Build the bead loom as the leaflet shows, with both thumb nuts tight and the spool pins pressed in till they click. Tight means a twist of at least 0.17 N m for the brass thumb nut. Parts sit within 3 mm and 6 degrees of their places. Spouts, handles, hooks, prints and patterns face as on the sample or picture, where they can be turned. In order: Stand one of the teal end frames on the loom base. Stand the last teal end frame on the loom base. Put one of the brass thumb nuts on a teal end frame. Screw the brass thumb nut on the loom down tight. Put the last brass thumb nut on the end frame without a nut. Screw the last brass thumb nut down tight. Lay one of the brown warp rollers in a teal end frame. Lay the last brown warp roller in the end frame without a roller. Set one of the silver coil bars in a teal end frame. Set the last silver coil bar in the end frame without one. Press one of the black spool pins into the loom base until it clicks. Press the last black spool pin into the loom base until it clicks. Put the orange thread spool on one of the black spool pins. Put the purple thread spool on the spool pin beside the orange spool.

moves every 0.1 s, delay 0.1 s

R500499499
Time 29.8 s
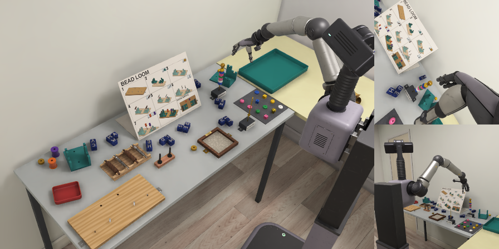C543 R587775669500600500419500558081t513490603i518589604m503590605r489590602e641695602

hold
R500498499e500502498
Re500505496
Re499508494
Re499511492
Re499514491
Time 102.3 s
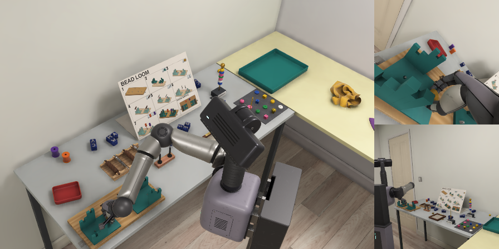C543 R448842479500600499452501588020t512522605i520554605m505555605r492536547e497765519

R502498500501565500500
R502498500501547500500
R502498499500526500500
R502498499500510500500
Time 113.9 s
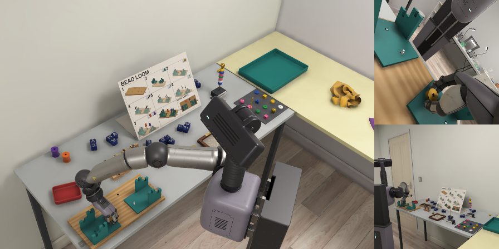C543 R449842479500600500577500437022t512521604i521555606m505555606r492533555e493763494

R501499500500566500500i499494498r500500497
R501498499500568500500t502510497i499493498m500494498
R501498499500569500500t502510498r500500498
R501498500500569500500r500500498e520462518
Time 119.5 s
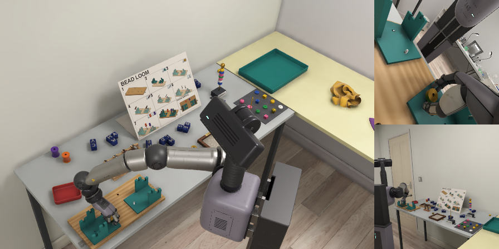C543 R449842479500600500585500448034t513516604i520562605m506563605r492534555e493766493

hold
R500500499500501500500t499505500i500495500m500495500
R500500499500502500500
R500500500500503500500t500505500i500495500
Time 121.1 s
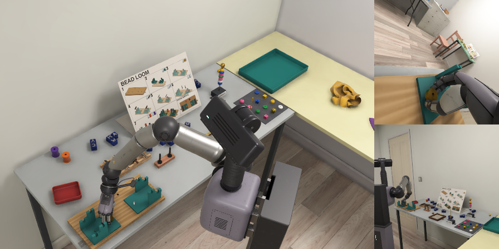C543 R448842479499600500479500402020t512522604i520555605m505554604r492534551e500743504

R502500499500551499500i500495499r500500498
R503501498500543498500e521530580
R503500498501544498500e520550583
R501499500501552499500i499496499r500501499e514556564
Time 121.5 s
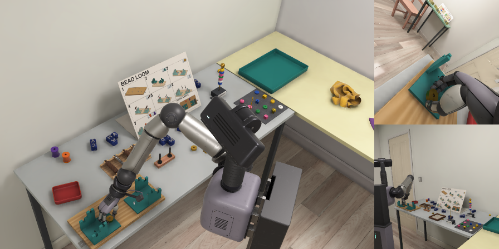C543 R449842479500600500422500437020t509522604i520554605m505555605r492534549e505741519

R499498501501562501500
R499498500500568503500t507510497i499494498m500494498r500501499
R499498499500570503500
R499498499500570502500
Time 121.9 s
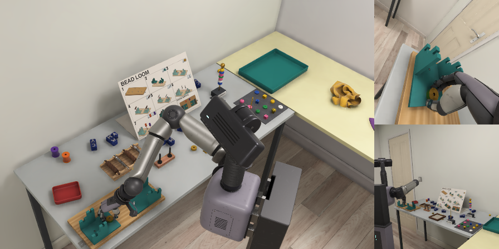C543 R449842479502600500401502490020t511524604i521556606m505556605r492535548e506756534

R499498499501569501500t503510498i498493498r500501499
R499498499501569501500e475518458
R499498498502558501500
R500499498501537501500
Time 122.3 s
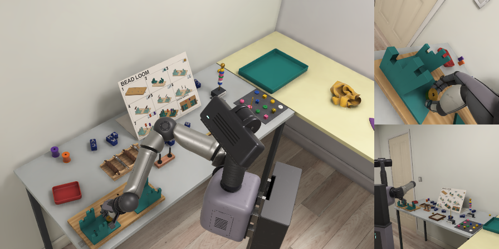C543 R449842479500600499429501570020t512522604i520555605m505554605r492536547e499761523

Rt504512497m500497499
hold
hold
hold
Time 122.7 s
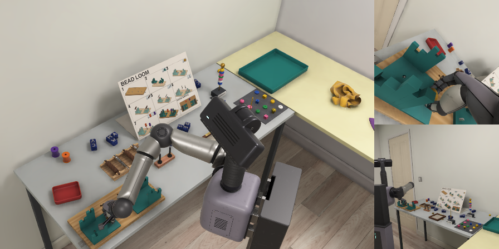C543 R449842479500600500446500584020t511522604i520555605m505555605r492536547e496764518

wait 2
R500499499500498500500t502506499i500497500m500498500
R499499499500492500500t500501500i500499500m500499500
R499499500500475500500t500498500i500501500m500501500e507493515
R499499500500457500500t500497500i500503500m500503500
R500499500500443500500t501497500i500504500m500504500e520487536
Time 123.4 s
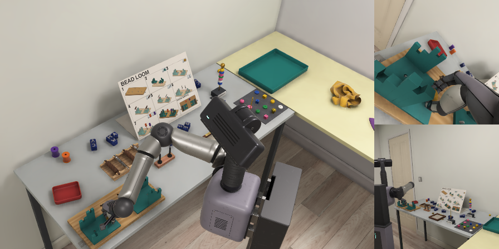C543 R449842479500600500439500579022t511521605i520556606m505556605r492536547e497763519

R501499499500437500500t501496500i500505500m500506500r500499502
R502499499500435500500m500504500r500499504
R502499499500434500500t501498500r500499504
R502500499500434500500i500501500r500499505
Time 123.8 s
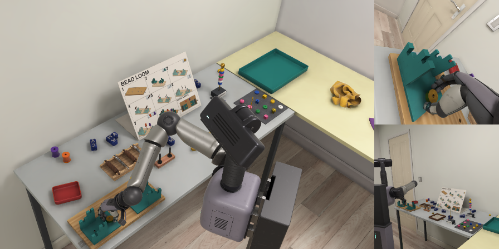C543 R448842479500600500403500525032t512517605i520561605m505561605r492535549e503759530

R502500499500436500500r500499504
R501500498499444501500r500499504
R500499497499454502500
R497498498499462502500m500501500e482449422
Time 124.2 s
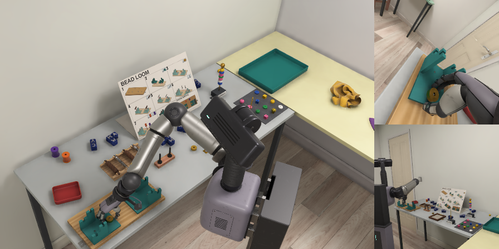C543 R449842479502600501411502455033t512516605i520562605m505562605r492534554e508752534

R496498500500464502500i500501500
R497497501500456501500
R501498501501451499500
R503499501501461498500
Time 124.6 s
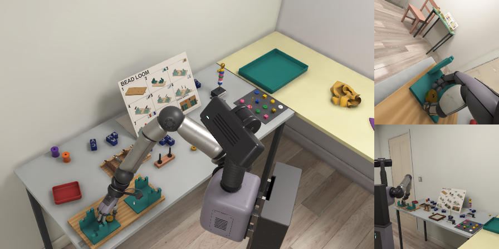C543 R448842479498600500439499421034t512516605i520562605m505562605r492534555e503739511

R504500500
R503499499500491499500
hold
hold
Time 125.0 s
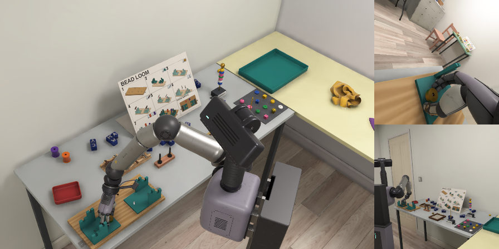C543 R448842479500600500469500405034t512516605i520563605m505562605r492534555e500741504

Rt500502500i500499500m500499500
R500500499500501500500t500506500i500495500m500495500
R500499499500502500500
R500499499500503500500t500505500i500495500m500495500
